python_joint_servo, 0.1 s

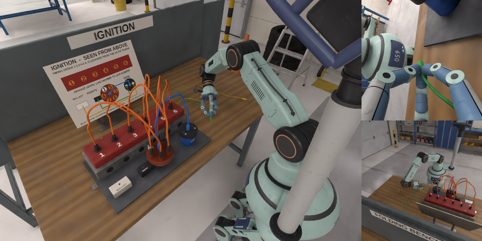R joints 30 56 73 21 104 12, 372 -144 918, -55 68 -49, 32 -37 -87, 2, tips 0 -10 147, 8 4 147, -7 4 146. Torso joints 275. Base. Camera 32 579 1621, 43 -58 -69, -80 -60 1
arm.servo_j([0.527, 0.972, 1.267, 0.370, 1.817, 0.206])
arm.gripper.move(0.002)
arm.move_thumb(0.000, -0.010, 0.147)
arm.move_index(0.008, 0.004, 0.147)
arm.move_middle(-0.007, 0.004, 0.146)
torso.move(0.275)
base.move(0.000, 0.000, 0.000)

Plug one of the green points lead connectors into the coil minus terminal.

arm.servo_j([0.550, 0.878, 1.279, 0.389, 1.847, 0.211])
arm.gripper.move(0.000)
arm.move_thumb(0.000, -0.004, 0.144)
arm.move_index(-0.001, -0.001, 0.142)
arm.move_middle(0.000, 0.001, 0.142)
